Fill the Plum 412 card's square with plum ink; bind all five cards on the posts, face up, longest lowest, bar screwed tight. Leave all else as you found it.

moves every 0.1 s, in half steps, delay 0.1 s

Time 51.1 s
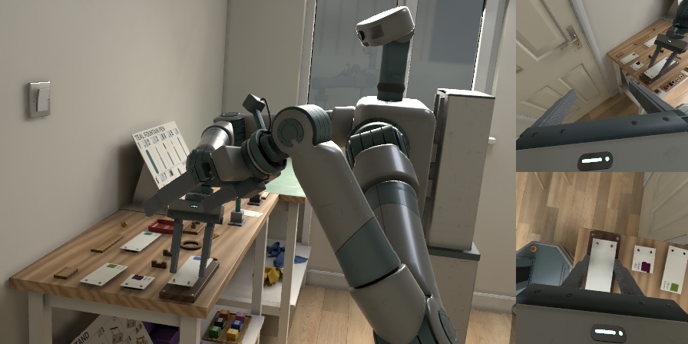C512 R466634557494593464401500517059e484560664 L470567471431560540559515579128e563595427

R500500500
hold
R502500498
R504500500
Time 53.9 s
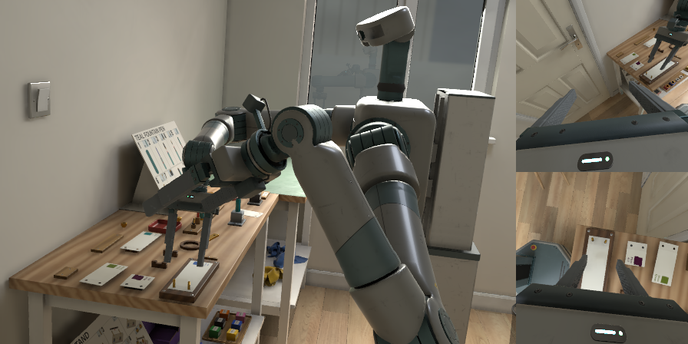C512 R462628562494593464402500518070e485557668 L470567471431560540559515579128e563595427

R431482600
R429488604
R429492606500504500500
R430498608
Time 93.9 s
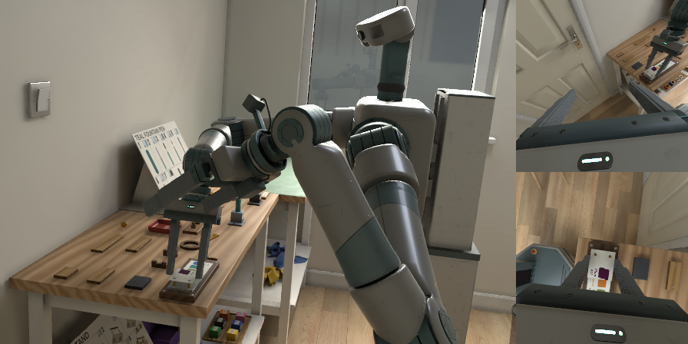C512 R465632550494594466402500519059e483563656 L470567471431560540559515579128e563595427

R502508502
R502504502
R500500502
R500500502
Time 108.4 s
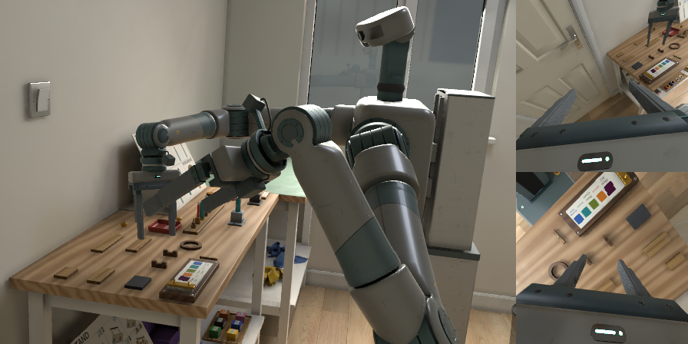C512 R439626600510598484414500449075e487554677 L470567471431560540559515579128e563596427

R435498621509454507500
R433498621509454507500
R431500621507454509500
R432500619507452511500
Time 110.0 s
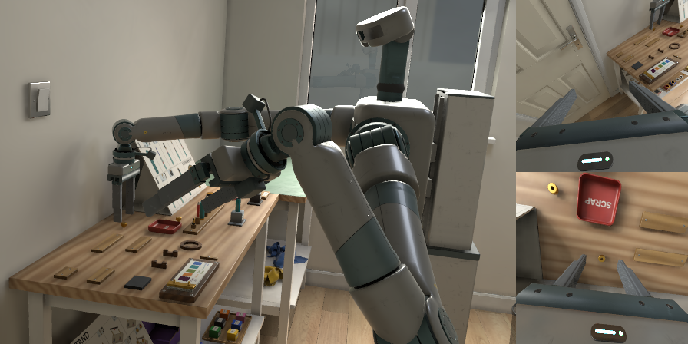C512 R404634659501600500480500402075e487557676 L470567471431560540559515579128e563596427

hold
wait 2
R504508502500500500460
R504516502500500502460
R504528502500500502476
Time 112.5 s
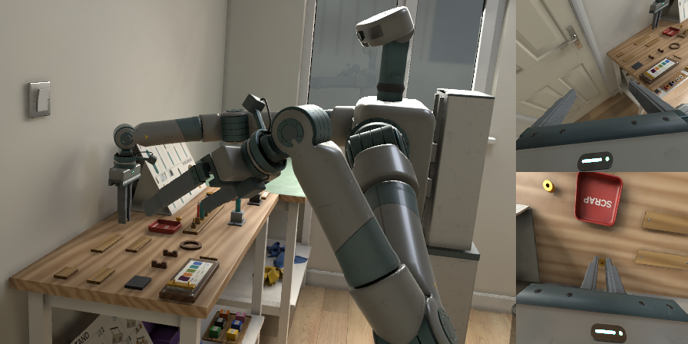C512 R404638659500600500480500402017e487559677 L470567471431560540559515579128e563596427

R543444445
R555448422
R565462401498498498500e503472512
R568470389
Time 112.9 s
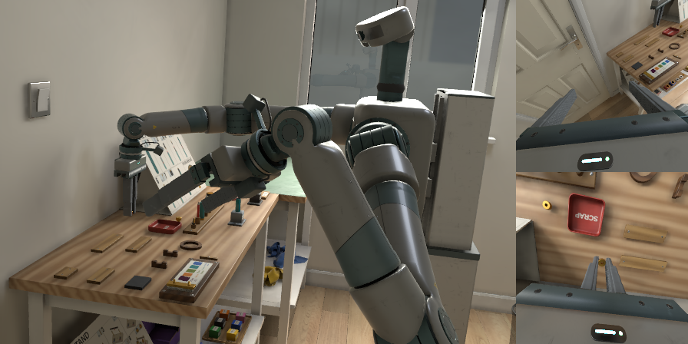C512 R410628651499600501481501402017e489553683 L470567471431560540559515579128e563596427

R568480383
R566486381
R565492379498498500500
R563494377
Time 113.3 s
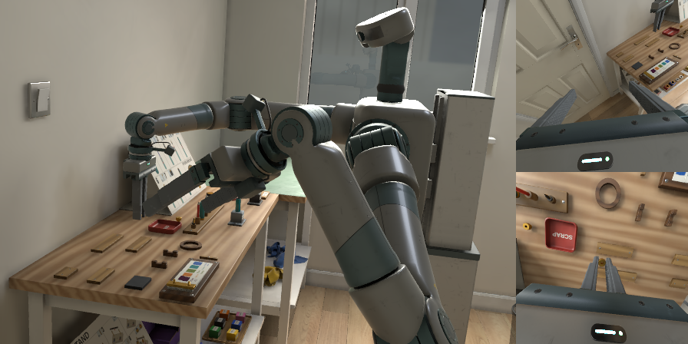C512 R423624628500600501482501402017e489549683 L470567471431560540559515579128e563596427

R563496379
R561496379498498498500
R561498379
R559498377
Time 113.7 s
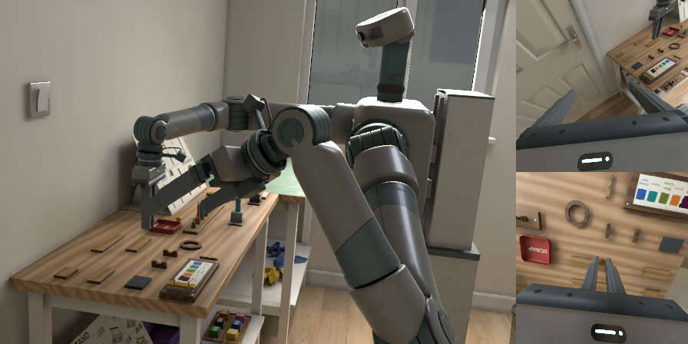C512 R433624607500600500483500401017e486549675 L470567471431560540559515579128e563596427

R559500375500498500500
R557500374
R557502374
R557502376498498500500
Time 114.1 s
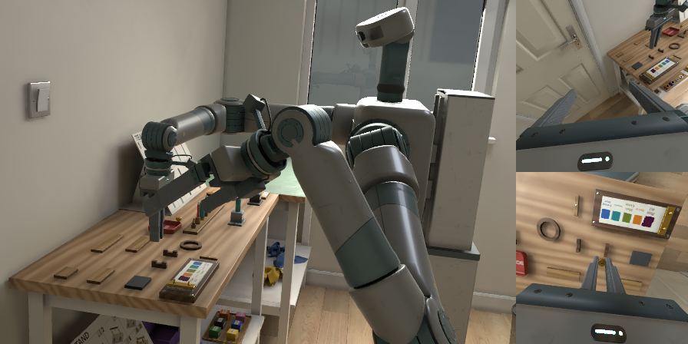C512 R443624585500600501484501401017e483549662 L470567471431560540559515579128e563596427

R557504376
R557504376498498500500
R554506380
R552508388500498502500
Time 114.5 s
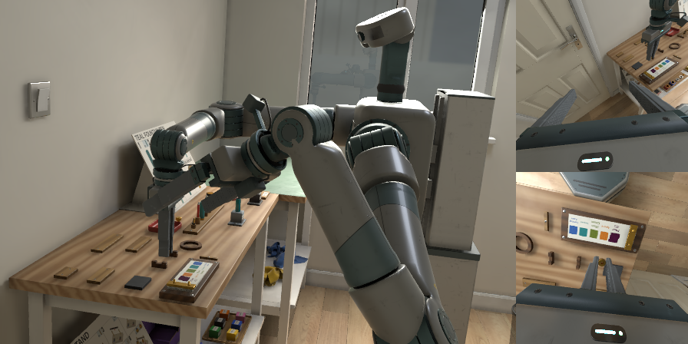C512 R453625563501600500485500401017e481550645 L470567471431560540559515579128e563596427

R542516413
R531520440
R517520469
R509516489498500500500
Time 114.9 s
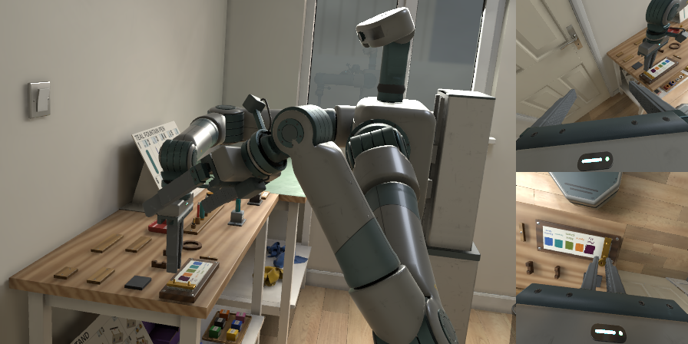C512 R460628548500600501485501401017e481552631 L470567471431560540559515579128e563596427

R504510498
hold
hold
hold
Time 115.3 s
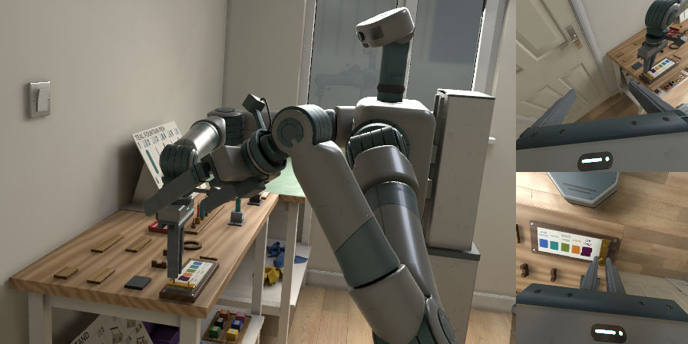C512 R460630547500600500485500401017e481553629 L470567471431560540559515579128e563595427

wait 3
R502502502
R502506502
R502508502
hold
R502502500
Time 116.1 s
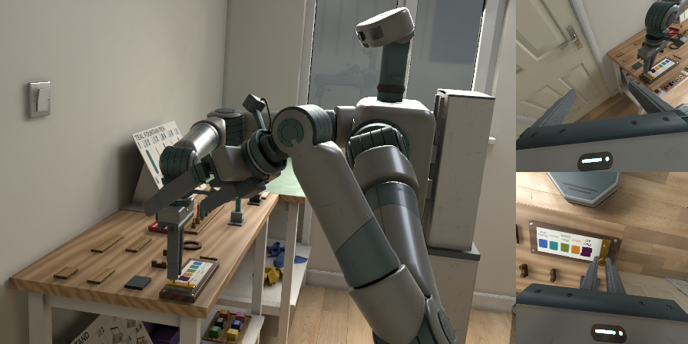C512 R460631547500600500485500401017e481554629 L470567471431560540559515579128e563596427

R504502500
hold
R504502502
R502502502
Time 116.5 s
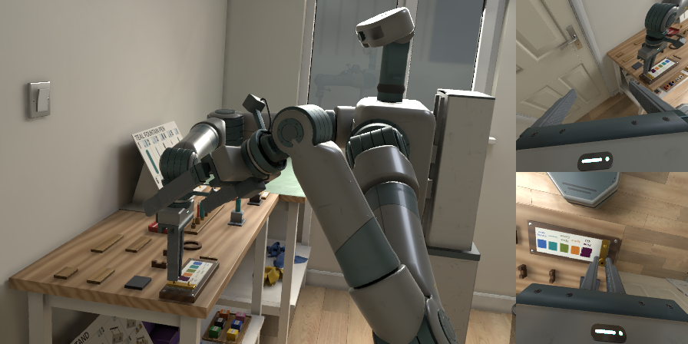C512 R460632547500600500485500401017e481555629 L470567471431560540559515579128e563596427

R502504502
hold
hold
hold
R502500502500522500500
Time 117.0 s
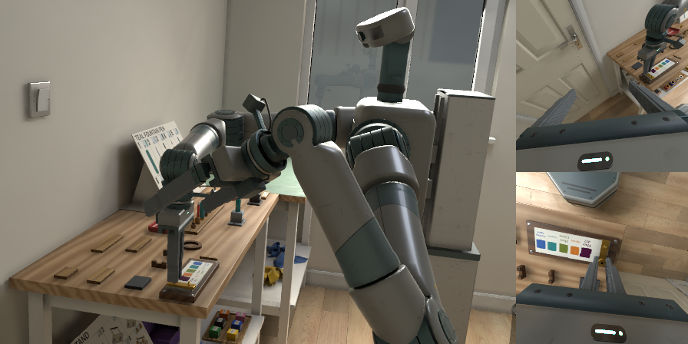C512 R460633547500600500486500401017e481555629 L470567471431560540559515579128e563596427

R502500502500546500500
R502500502500580500500
R502500502500606500500
R502500502500622500500
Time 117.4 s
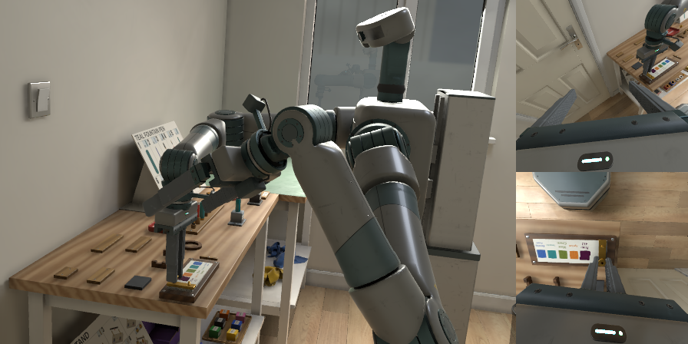C512 R460633547500600500463500407017e481555629 L470567471431560540559515579128e563596427

R502500502500630500500
R502500502500630500500
R504500502500630500500
R504500502500630500500
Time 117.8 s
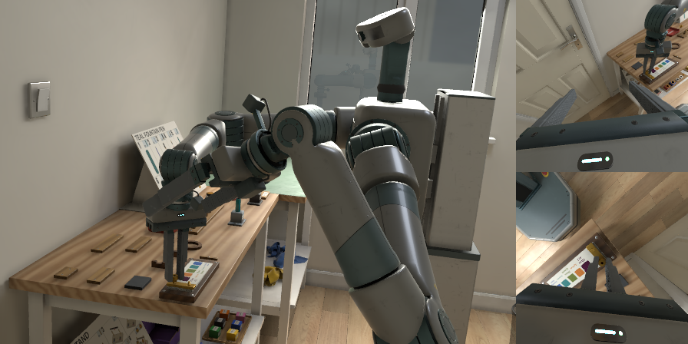C512 R460633547500600500410500457017e482556629 L470567471431560540559515579128e563596427

R504500502500630500500
R504500502500630500500
R504500502500630500500
R504500502500630500500
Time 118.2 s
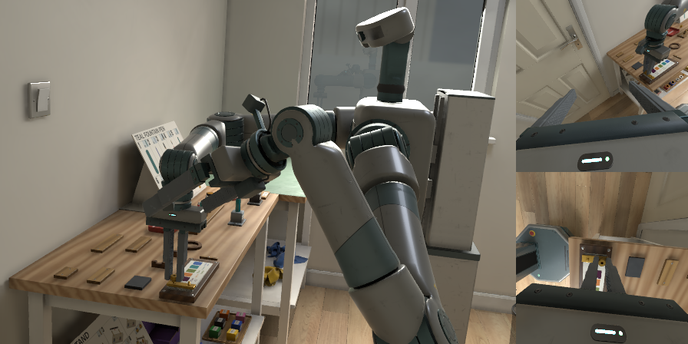C512 R460633547500600500406500533017e482556629 L470567471431560540559515579128e563596427

R504500502500630500500
R504500500500630500500
R504500500500630500500
R504500500500630500500
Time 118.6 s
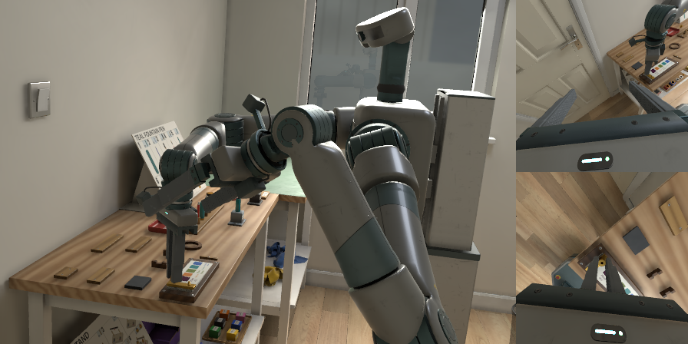C512 R460633547500600500456500590017e482557629 L470567471431560540559515579128e563596427

R504500500500630500500
R502500500500630500500
R502500500500630500500e504518498
R502500500500630500500
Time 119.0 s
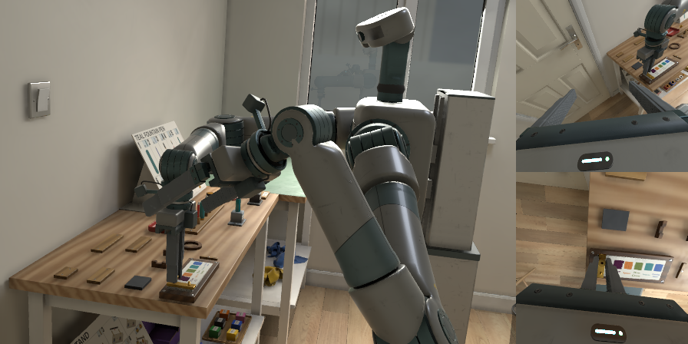C512 R460633547500600500532500595017e482558629 L470567471431560540559515579128e563596427

R502500500500630500500
R502500500500630500500
R502500500500624500500
R502500500500588500500
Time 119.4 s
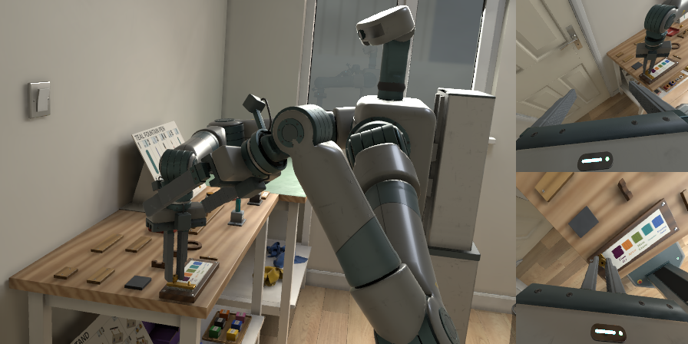C512 R460633547500600500585500553017e482561629 L470567471431560540559515579128e563595427

hold
hold
hold
hold
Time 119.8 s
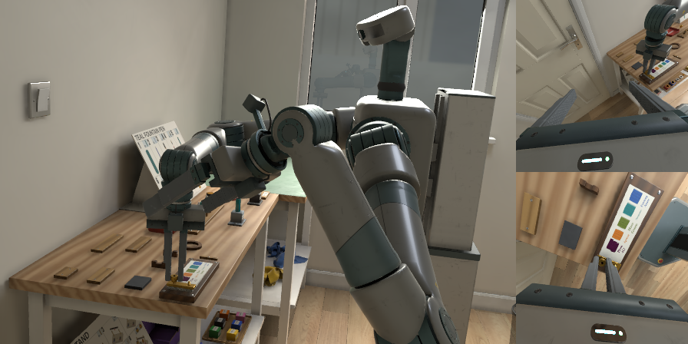C512 R460633547500600500600500507017e482562629 L470567471431560540559515579128e563595427

R502500500500478500510
R502500500500452500506
R502498500500416500500
R502496502500390500500
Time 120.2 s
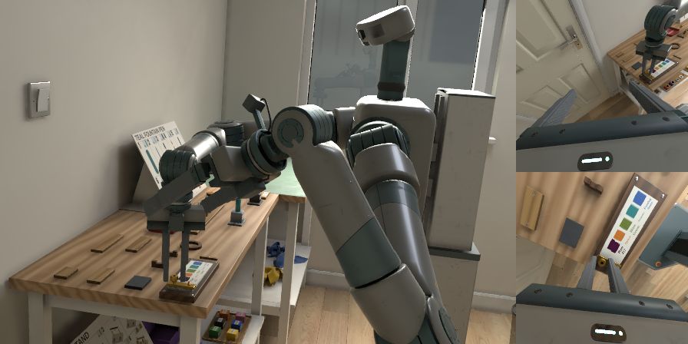C512 R460633547500600500598500518026e482562629 L470567471431560540559515579128e563595427

R504498502500374500500
R504498502498370500500
R502498502498368500500
R502498502500368500500
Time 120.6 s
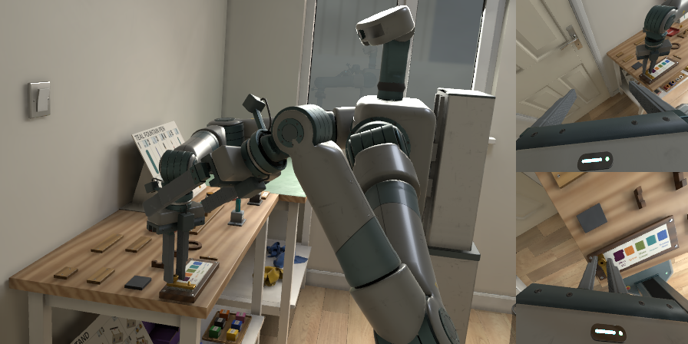C512 R460633547500600500564500577023e482560629 L470567471431560540559515579128e563595427

R502498502500368500500
R502498500500368500500
R502498502500368500500
R502498502500366500500
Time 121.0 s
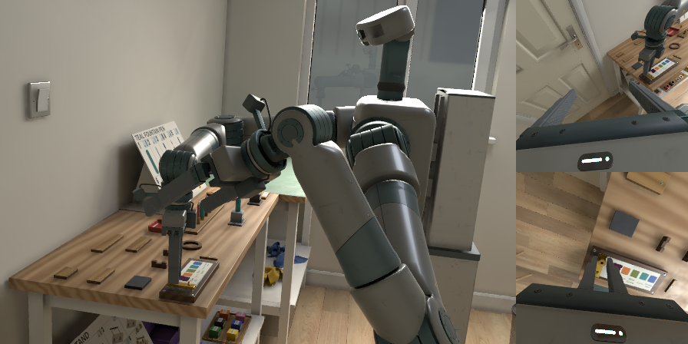C512 R460633547500600500499500600023e482558629 L470567471431560540559515579128e563595427

R502498502498366500500
R502498500498368500500
R502498500500368500500
R504498500500368500500
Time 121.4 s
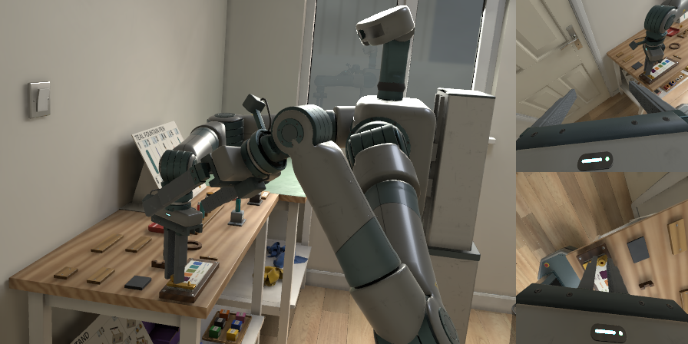C512 R460633547500600500421500561023e482557629 L470567471431560540559515579128e563595427

R504496502500368500500
R502496502500368500500
R500496502500368500500
R502498502500366500500
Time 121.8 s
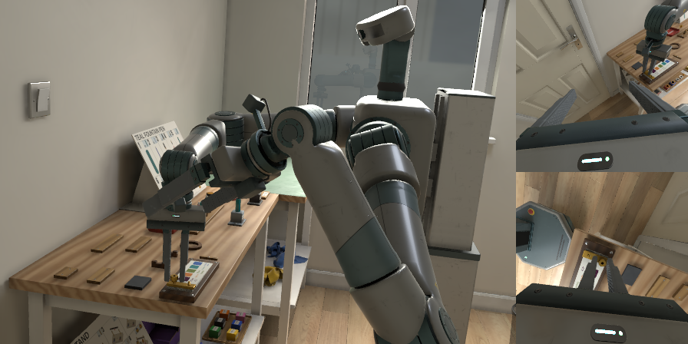C512 R460633547500600500401500486023e482556629 L470567471431560540559515579128e563595427

R502498500500368500500
R502498502500368500500
R502498502500368500500
R502498502500366500500
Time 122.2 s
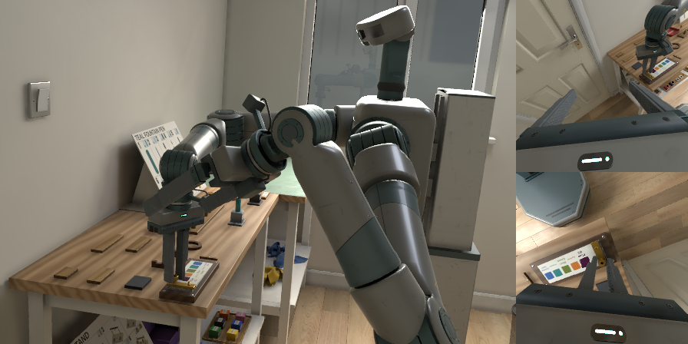C512 R460633547500600500441500419023e482555629 L470567471431560540559515579128e563595427

R502498502500366500500
R502498500500368500500
R504498500500368500500
R504498500500368500500
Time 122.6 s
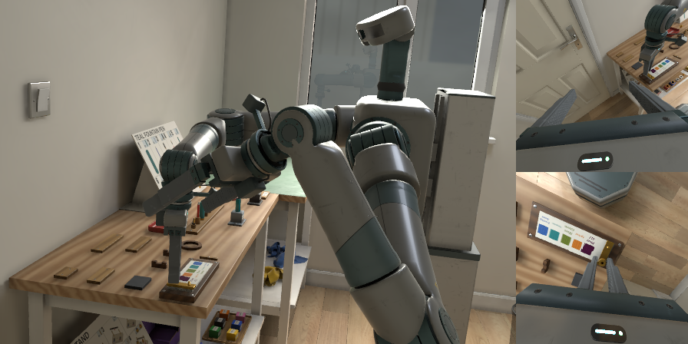C512 R460633547500600500508500400023e481554629 L470567471431560540559515579128e563595427

R502498502500368500500
R502498502500374500500
R502498502500412500500
R502498502500454500500
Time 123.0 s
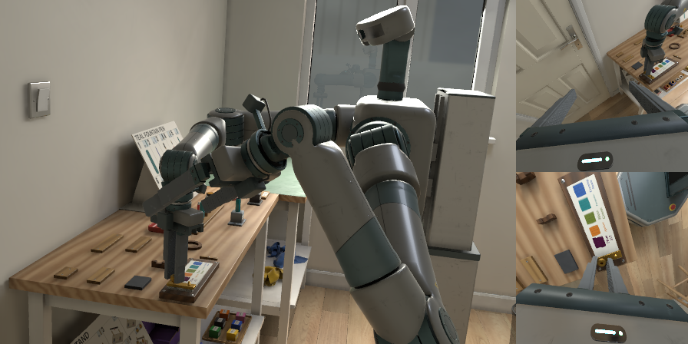C512 R460633547500600500583500443023e481553629 L470567471431560540559515579128e563595427

hold
hold
hold
R502498500500524502477
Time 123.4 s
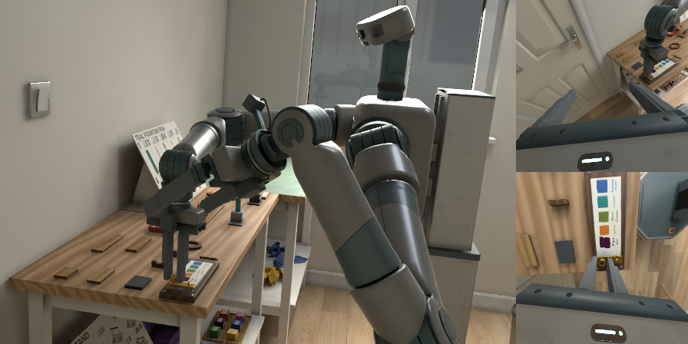C512 R460633547500600500592500461023e481553629 L470567471431560540559515579128e563595427

R502498500500550502500
R502498500500584500500
R502498502500608500500
R504498502500624500500
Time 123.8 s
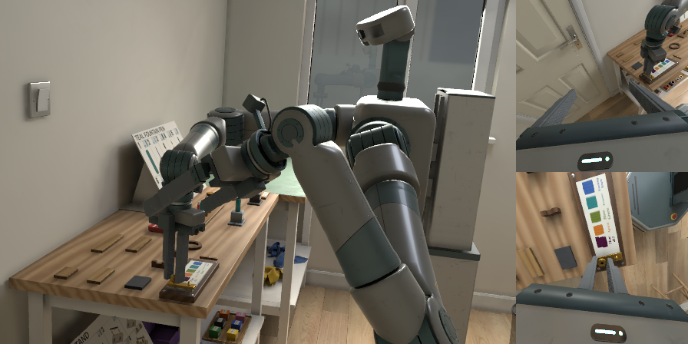C512 R460633547500600500580500440023e481553629 L470567471431560540559515579128e563595427

R504498502500630500500
R504498502500632500500
R504498502500632500500
R504498502500632500500e501510494
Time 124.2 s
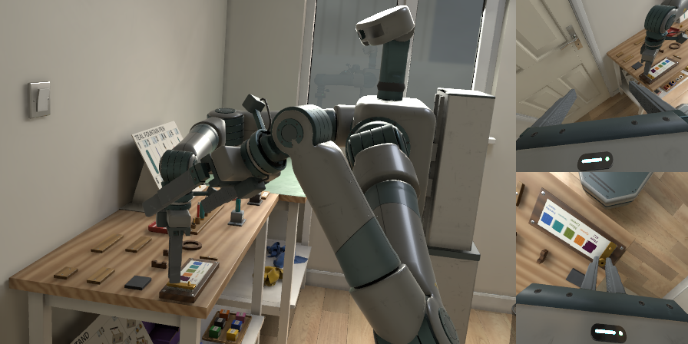C512 R460633547500600500516500401017e482554629 L470567471431560540559515579128e563595427

R504498502500632500500
R504498502500632500500
R504498500500634500500
R504498500500634500500
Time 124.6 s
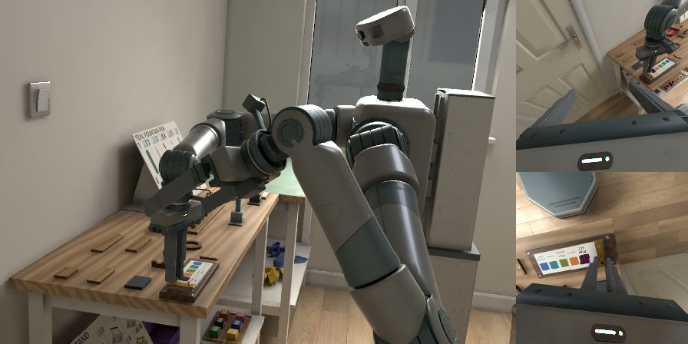C512 R460633547500600500449500414017e482555629 L470567471431560540559515579128e563595427

R504498500500632500500
R504498500500632500500
R502498500500632500500
R502498500500632500500
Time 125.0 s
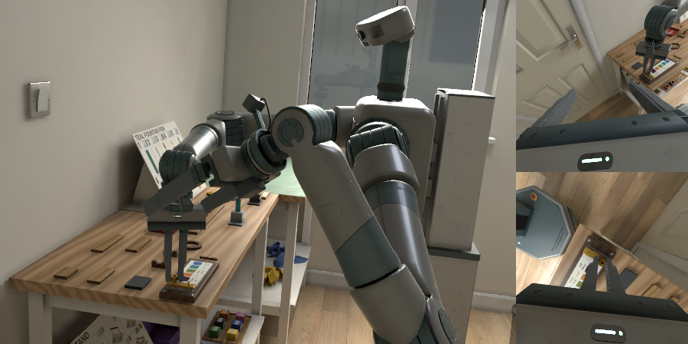C512 R460633547500600500401500487017e482555629 L470567471431560540559515579128e563595427

R502498500500632500500
R502498500500632502500e502516498
R502498500500634502500
R502498500500634502500
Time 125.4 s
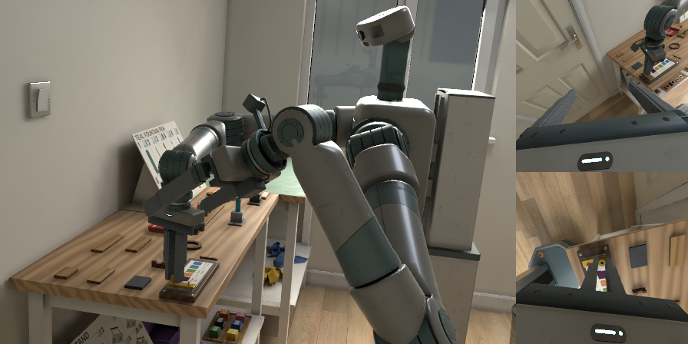C512 R460633547500600500422500562017e482557629 L470567471431560540559515579128e563595427

R502498500500634500500
R502498500500632500500
R502498502500632500500
R502498502500632502500
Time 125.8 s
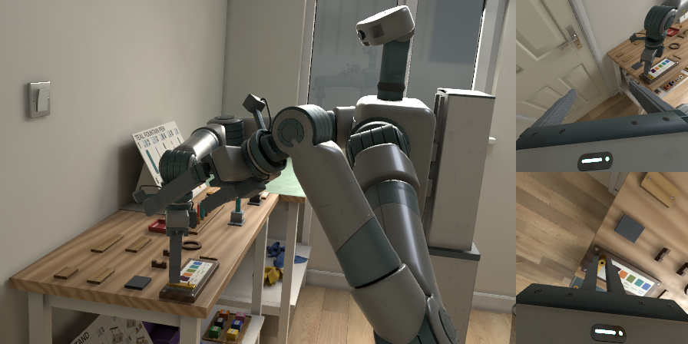C512 R460633547500600500491500600017e482559629 L470567471431560540559515579128e563595427

R502498502500632502500
R502498502500632500500
R502498502500632500500
R502498502500634500500
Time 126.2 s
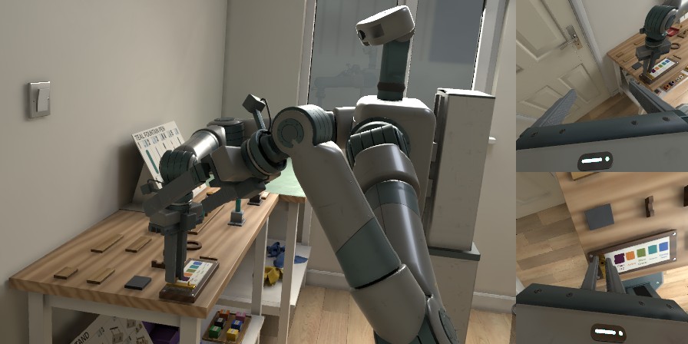C512 R460633547500600500565500576017e482560629 L470567471431560540559515579128e563595427

R502498502500626500500
R502498502500588500500
R502498502500546500500
hold
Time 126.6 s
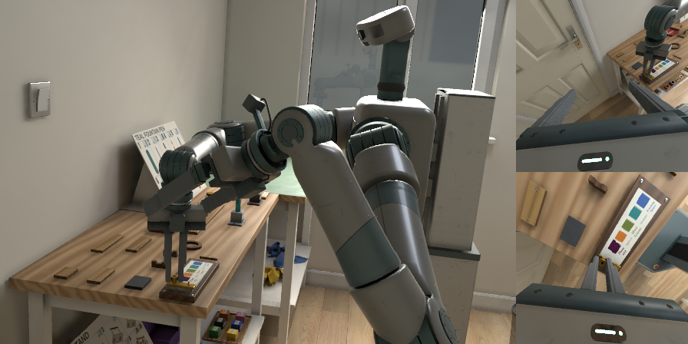C512 R460633547500600500599500513017e482562629 L470567471431560540559515579128e563595427

hold
hold
R502498502500478500510
R502498502500452500506
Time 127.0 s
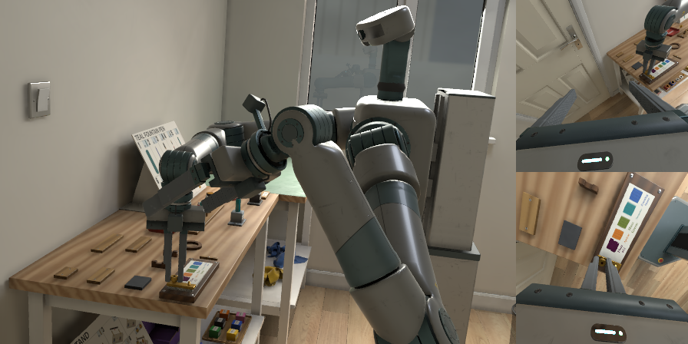C512 R460633547500600500600500507017e482562629 L470567471431560540559515579128e563595427

R502498502500416500500
R504498500500390500500
R504498500500374500500
R504498500500370500500
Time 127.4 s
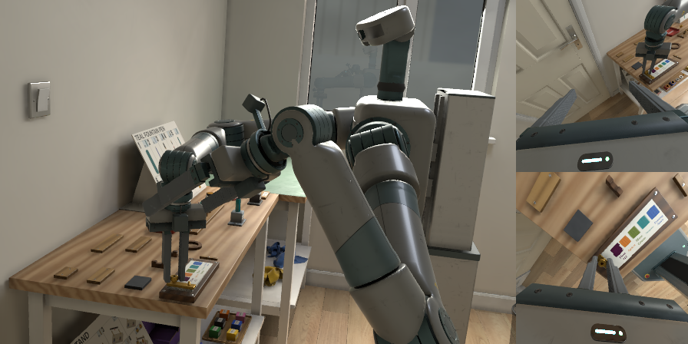C512 R460633547500600500588500547023e482561629 L470567471431560540559515579128e563595427

R502498502500368500500
R502498502498368500500
R502498502498368500500
R502498502500368500500
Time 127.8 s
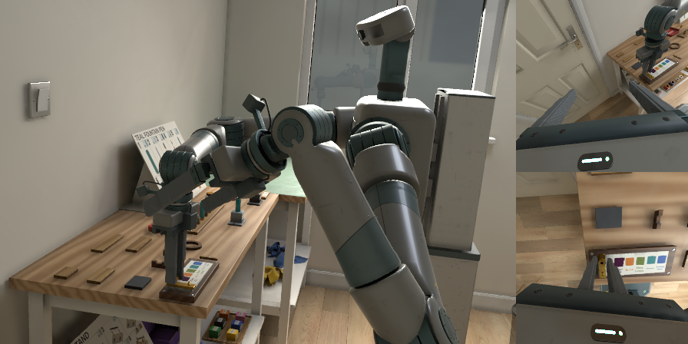C512 R460633547500600500529500596023e482559629 L470567471431560540559515579128e563595427

R502498500500368500500
R502498500500366500500
R502498500498366500500
R502498502498368500500
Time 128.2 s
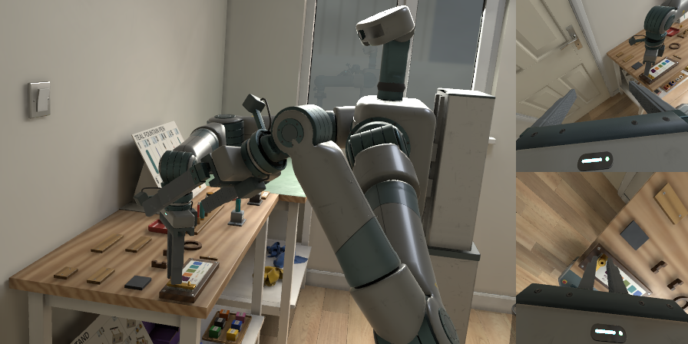C512 R460634547500600500451500587023e482558629 L470567471431560540559515579128e563595427

R502498502500368500500
R502498502500368500500
R504498500500368500500
R502496502500368500500
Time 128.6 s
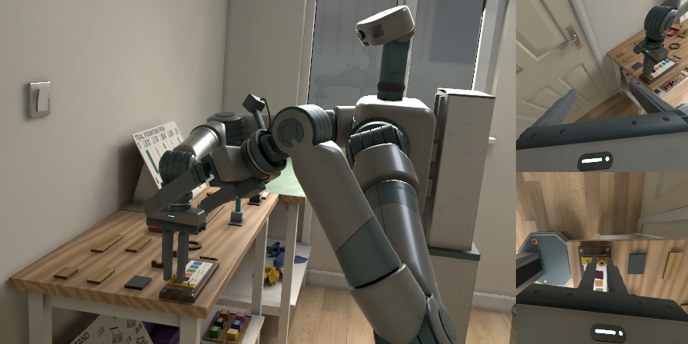C512 R460634547500600500403500525023e482556629 L470567471431560540559515579128e563595427

R502496502500368500500
R502496502500368500500
R502498500500368500500
R502498500500366500500
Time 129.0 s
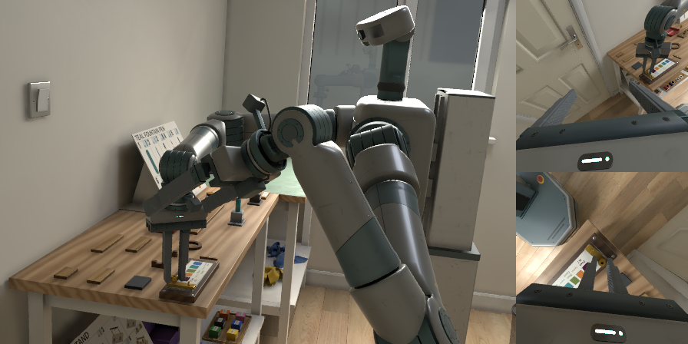C512 R460633547500600500414500448023e482555629 L470567471431560540559515579128e563595427

R502498500500366500500
R502498502500368500500
R502498502500368500500
R502498502500368500500
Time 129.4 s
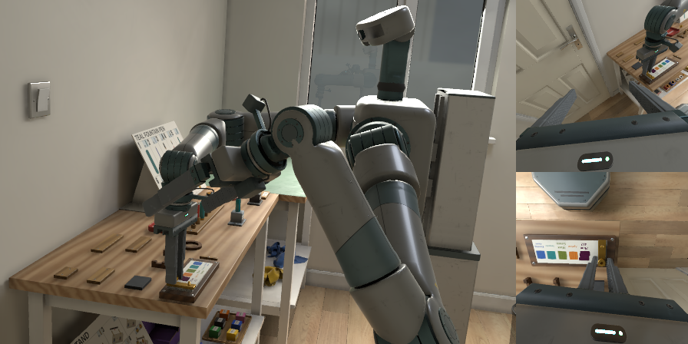C512 R460633547500600500478500402023e482554629 L470567471431560540559515579128e563595427

R502498502500368500500
R504498502500368500500
R504498502500368500500
R502498502500374500500
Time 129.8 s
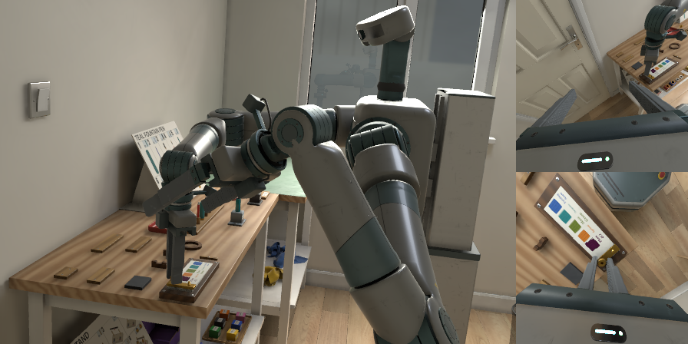C512 R460633547500600500554500416023e482554629 L470567471431560540559515579128e563595427

R502498500500412500500
R502498500500454500500
hold
hold
